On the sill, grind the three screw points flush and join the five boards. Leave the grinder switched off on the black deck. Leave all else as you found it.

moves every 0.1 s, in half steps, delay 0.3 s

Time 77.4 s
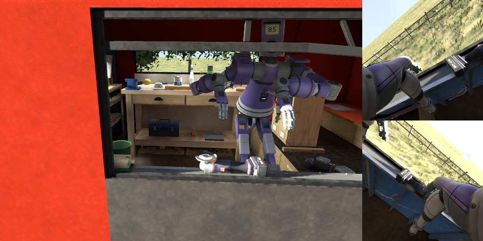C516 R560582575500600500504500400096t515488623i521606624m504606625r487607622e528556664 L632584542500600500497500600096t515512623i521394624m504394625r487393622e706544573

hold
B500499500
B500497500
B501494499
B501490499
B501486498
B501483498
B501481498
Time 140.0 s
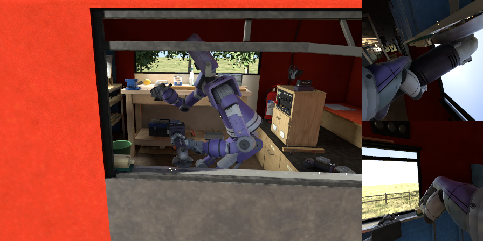C516 R463570640527554420442443442000t521544580i518548625m506543574r490540566e508602733 L494608561473414457592463516000t518459617i523432622m504470596r492469595e593619561

L500488500
L499484497
L500482496
L500480494
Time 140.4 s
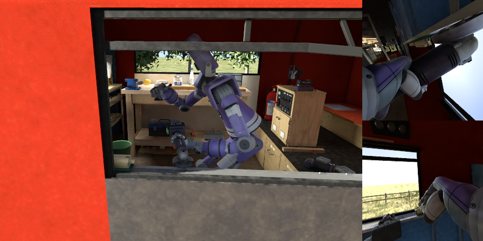C516 R463570640527554420442443442000t521544580i518548625m506543574r490540566e508602733 L494608561473414457592463516000t518459617i523432622m504470596r492469595e593619561

L500478494
L500472494
L500468494
L501466496
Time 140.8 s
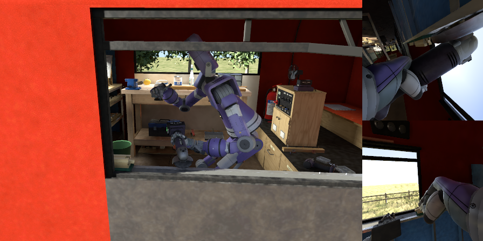C516 R463571640527554420442443442000t521544580i518548625m506543574r490540566e508602733 L494607561473414456592463515000t519459617i523432622m504470596r492469595e594619560

L501468496
L500474496
L499482497
hold
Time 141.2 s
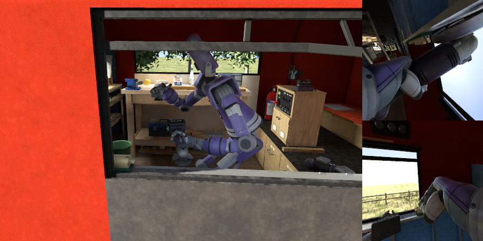C516 R463570640527554420442443442000t521544580i518548625m506543574r490540566e508602733 L494603560473414456592464515000t519459617i523432622m504470596r492469595e595618559

hold
hold
hold
hold
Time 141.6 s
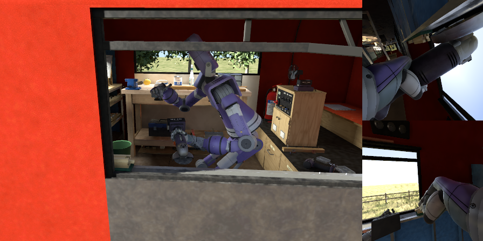C516 R463571640527554420442443442000t521544580i518548625m506543574r490540566e508602733 L494601559473414456592464515000t519459617i523432622m504470596r492469595e595618559

hold
hold
hold
hold
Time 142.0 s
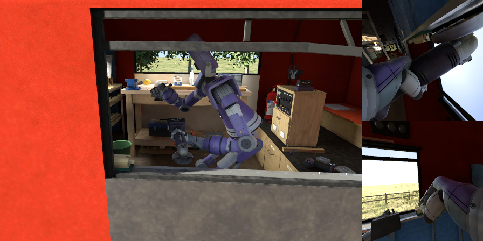C516 R463571640527554420442443442000t521544580i518548625m506543574r490540566e508602733 L494601560473414456592464515000t519459617i523432622m504470596r492469595e595618559

hold
hold
hold
hold
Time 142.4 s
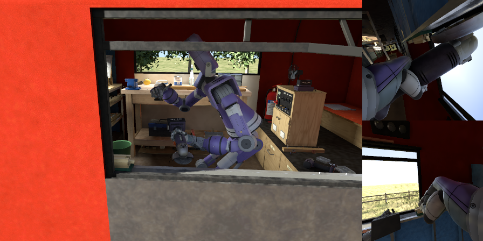C516 R463571640527554420442443442000t521544580i518548625m506543574r490540566e508602733 L494601560473414456592464515000t519459617i523432622m504470596r492469595e595618559

hold
hold
hold
hold
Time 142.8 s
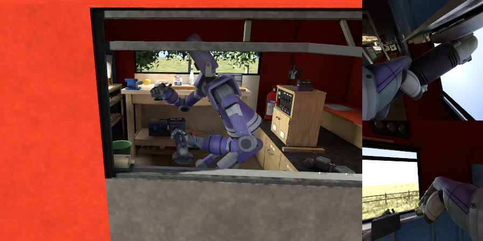C516 R463571640527554420442443442000t521544580i518548625m506543574r490540566e508602733 L494600560473414456592464515000t519459617i523432622m504470596r492469595e595618559

hold
hold
hold
hold
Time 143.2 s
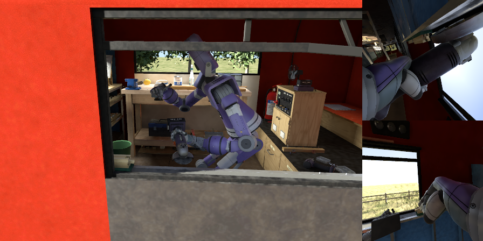C516 R463571640527554420442443442000t521544580i518548625m506543574r490540566e508602733 L494601560473414456592464515000t519459617i523432622m504470596r492469595e595618559

hold
hold
hold
hold
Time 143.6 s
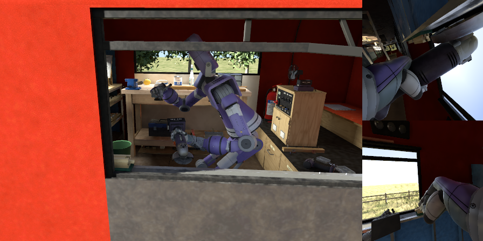C516 R463571640527554420442443442000t521544580i518548625m506543574r490540566e508602733 L494601560473414456592464515000t519459617i523432622m504470596r492469595e595618559

hold
hold
hold
hold
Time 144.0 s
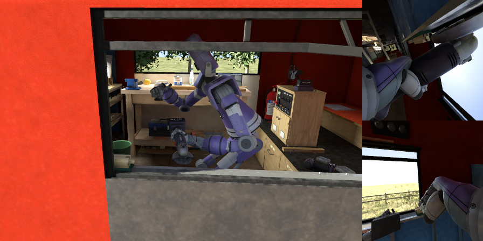C516 R463571640527554420442443442000t521544580i518548625m506543574r490540566e508602733 L494601560473414456592464515000t519459617i523432622m504470596r492469595e595618559

hold
hold
hold
hold
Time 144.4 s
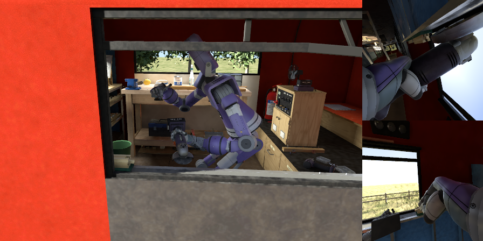C516 R463571640527554420442443442000t521544580i518548625m506543574r490540566e508602733 L494601560473414456592464515000t519459617i523432622m504470596r492469595e595618559

hold
hold
hold
hold
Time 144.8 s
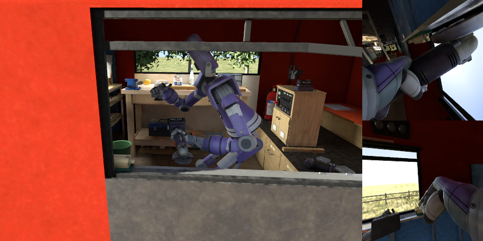C516 R463571640527554420442443442000t521544580i518548625m506543574r490540566e508602733 L494601560473414456592464515000t519459617i523432622m504470596r492469595e595618559

hold
hold
hold
hold
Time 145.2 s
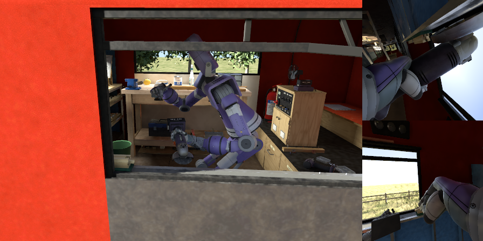C516 R463571640527554420442443442000t521544580i518548625m506543574r490540566e508602733 L494601560473414456592464515000t519459617i523432622m504470596r492469595e595618559

hold
hold
hold
hold
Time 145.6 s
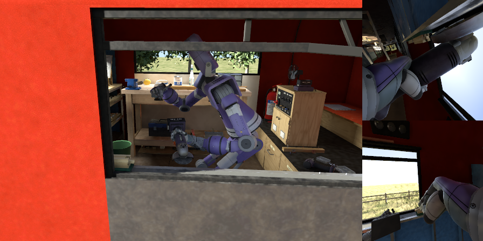C516 R463571640527554420442443442000t521544580i518548625m506543574r490540566e508602733 L494601560473414456592464515000t519459617i523432622m504470596r492469595e595618559

hold
hold
hold
hold
